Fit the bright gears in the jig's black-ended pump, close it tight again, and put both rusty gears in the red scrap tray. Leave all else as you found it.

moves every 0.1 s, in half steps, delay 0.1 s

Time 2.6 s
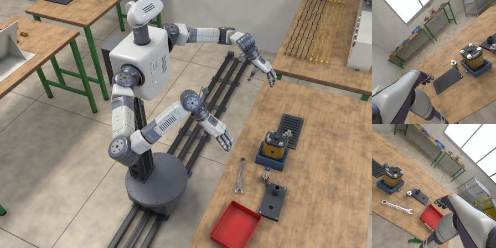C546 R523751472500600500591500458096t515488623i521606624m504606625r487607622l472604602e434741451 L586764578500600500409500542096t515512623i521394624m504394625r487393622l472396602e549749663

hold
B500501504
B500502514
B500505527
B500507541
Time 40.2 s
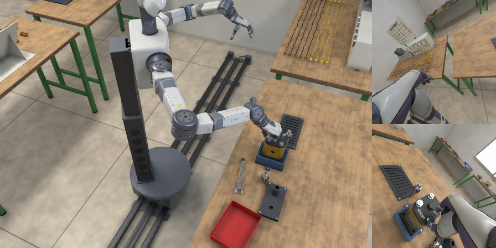C546 R590792508500600499600500508004t515533624i515560626m507545563r490541557l478541551e491731474 L574764683500600500401500483096t515512623i521394624m504394625r487393622l472396602e495749732

R501500499503422500500t501514495i503484494r500502499
R501500499500420500500e531498510
R500500500500416500500
R500500500500412500500
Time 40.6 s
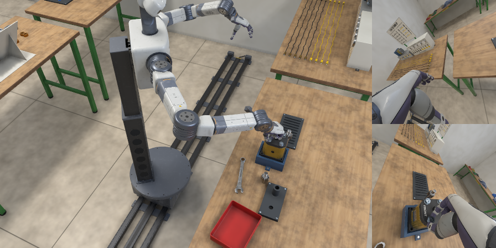C546 R590792508500600500582500558004t516533624i516560626m507545563r490543556l478542551e493731475 L574763683500600500401500483096t515512623i521394624m504394625r487393622l472396602e495749732

R500500500500400500500
R500500500500388500500e596510551
R500500500500414500500
R500498500500458500500
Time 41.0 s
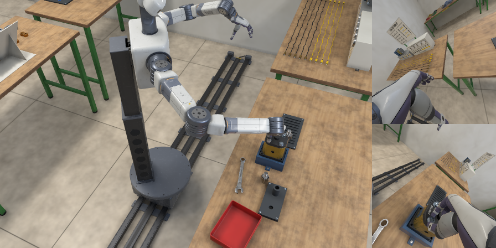C546 R590792508500600500528500596004t516533624i516560626m507545563r490543556l478542551e507732482 L574764683500600500401500483096t515512623i521394624m504394625r487393622l472396602e494748732

hold
Rt499515496i502485495
hold
R500500500500504500500t500509497i502491497
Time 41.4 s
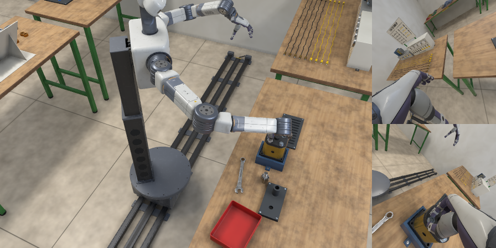C546 R590792508500600500510500599004t516533624i516560626m507545563r490543556l478542551e512733485 L574764683500600500401500483096t515512623i521394624m504394625r487393622l472396602e495748732

R500500500500510500500t501501499i501498499
R500500500500528500500t501498500i500501500
R499500499499558501500t500496500i499504500
R499500499500582500500t500496500i499505500
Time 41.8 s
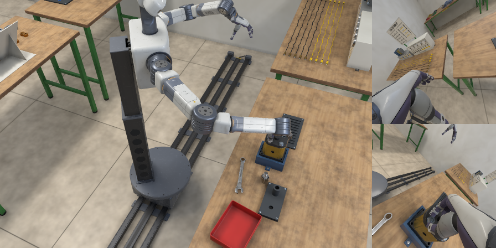C546 R590792508500600500518500598007t516531624i516561626m507545563r490543556l478542551e510733483 L574764683500600500401500483096t515512623i521394624m504394625r487393622l472396602e495748732

R499500499500592500500
R499500499501592499500t500499500m500500501r500499501l500500501
R500498500500588497500m500499505r500498504
R501498501500584497500m500499504r500499503l501498505
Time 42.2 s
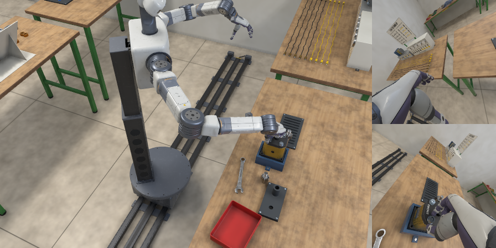C546 R590792507499600500564501577013t516528624i515565626m507545563r490543556l478542551e497731476 L574763683500600500401500483096t515512623i521394624m504394625r487393622l472396602e494748732

R500498503500580500500m500499507r500498506l500499503
R499500501500578500500t499500500m500500504r500499504l501497504
R500500500500580500500m500501504r500500504l501498503
R500502500500582500500m500500502r500500502
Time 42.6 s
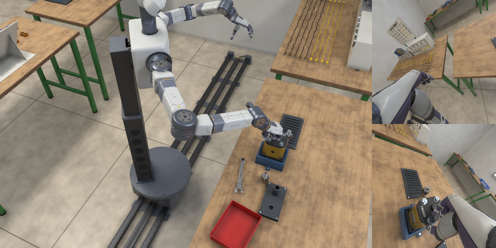C546 R590792508499600500597501524012t516528624i515566626m507544570r490541562l478540556e490730474 L574764683500600500401500483096t515512623i521394624m504394625r487393622l472396602e494748732

R500500500500586500500m499500502r500500502e525496510 Le500502500
R501500501500596500500m499500502r500500502l500501501
R503498500499608499500m500500502r500500502
R503502500499618501500l500501501
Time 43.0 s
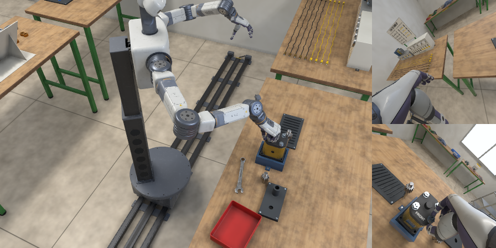C546 R590792508500600501594501466012t515528624i515566626m506544572r490541565l479538558e494730475 L574763683500600500401500483096t515512623i521394624m504394625r487393622l472396602e495749732

R501502499499626501500m500500501l500500501e598498551
R500502500499628501500
R501498501499628501500t500505500i500494500
R500500503500608503500
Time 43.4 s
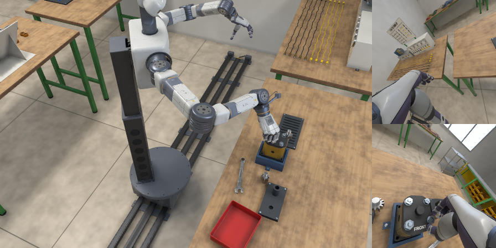C546 R590792507501600501549501413012t515528624i515566626m506544574r490541566l479539559e511730484 L574764683500600500401500483096t515512623i521394624m504394625r487393622l472396602e495749732

R497500503500588503500t500505500i500494500
R497500500500558503500i500497499
R499500501500536503500t501505499i501493498m500500499r500500499e524502524
Rt501510497i502488496m500500497r500500497l500500498
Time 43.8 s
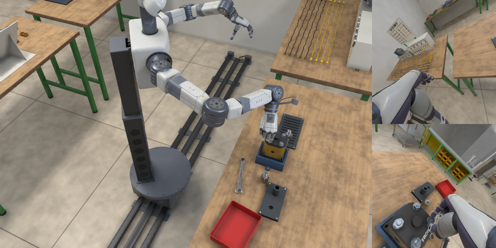C546 R590792508501600500478500402006t515532625i515561626m506544574r490541566l479539559e523732494 L574764683500600500401500483096t515512623i521394624m504394625r487393622l472396602e495749732

R499500501499498501500t502514495i503485495l501500497
R499500501500470500500m500500497r500500497
R500500500500444500500t502514496i502484495m500500497r499500497l501501497
R501500499500412500500m500500497
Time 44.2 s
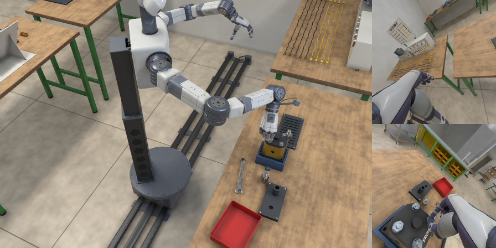C546 R590792508500600500479500402004t515534624i516560626m506544571r491541563l479539557e523732494 L574764683500600500401500483096t515512623i521394624m504394625r487393622l472396602e494748732

R501500499500388500500m500500497r500500497l500500498e425486439
R500500500500376500500m500500497l500500498
R500500500503372500500m500500497r500501497l500500498
R500502500503378500500
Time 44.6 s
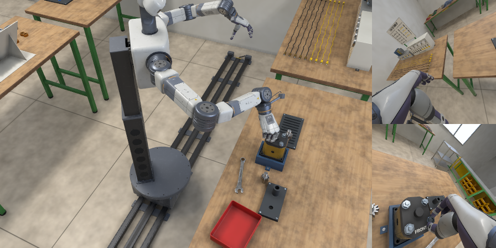C546 R590792507500600499547500412004t516533624i516559626m506544567r490540560l479539554e510730483 L574763683500600500401500483096t515512623i521394624m504394625r487393622l472396602e494748732

R499500501501382499500t500513496i502486495m500500497r500501498l500501498
R499500501501394499500t500512496r500501498
R500500500501404499500m500501498l500501499
R500500500501414499500r499501499l500501499
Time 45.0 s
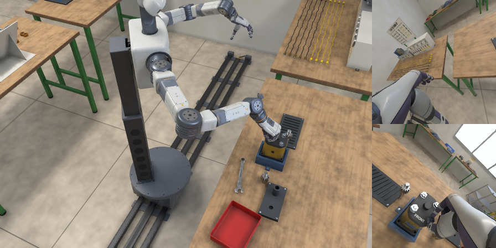C546 R590792508499600499596500473004t516533624i515560626m506544564r490542557l478540552e494730475 L574764683500600500401500483096t515512623i521394624m504394625r487393622l472396602e494748732

R500500500501418499500t501513496i503485495
R500500500501422501500i503484494
R500500500501424501500
R500502500501422501500
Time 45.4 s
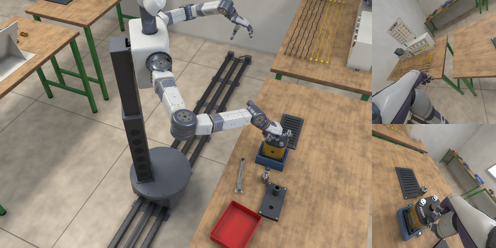C546 R590792508500600499596500529004t516533624i516560626m506545563r490542556l478541551e490730474 L574764683500600500401500483096t515512623i521394624m504394625r487393622l472396602e494748732

R500502500501418501500
R500500500500414500500e550502519
R500500500500406500500
R500500500500390500500
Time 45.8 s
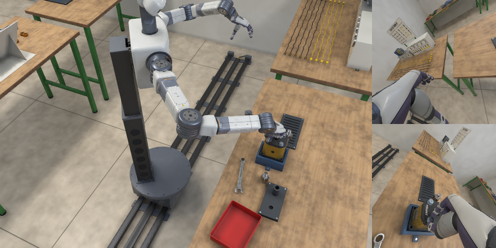C546 R590792508500600499567501575004t516533624i516560626m506545563r490543556l478541551e497731477 L574763683500600500401500483096t515512623i521394624m504394625r487393622l472396602e494748732

R500500500501404501500t500508498i501491498e582508547
R500502500501450501500t500501500i500499500
R499502499500508500500t500498500i500502500
R499502499499558499500t500496500i500504500
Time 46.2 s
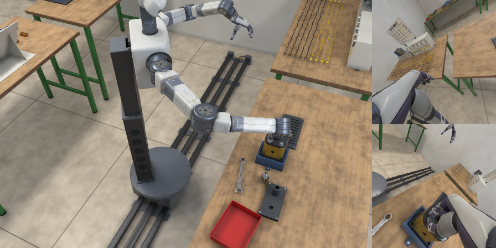C546 R590792508500600500516500599005t516532624i516560626m506545563r490543556l478541551e511732484 L574764683500600500401500483096t515512623i521394624m504394625r487393622l472396602e495749732

R497502497499586499500t499495499i499507499m500500502r500499502l500499501
R499500499500594500500m500498504l500499503
R500498500500592500500t499499500i499503500m500499508r500498506l501498504
R501498501500588497500m500500505r500499504l501499505
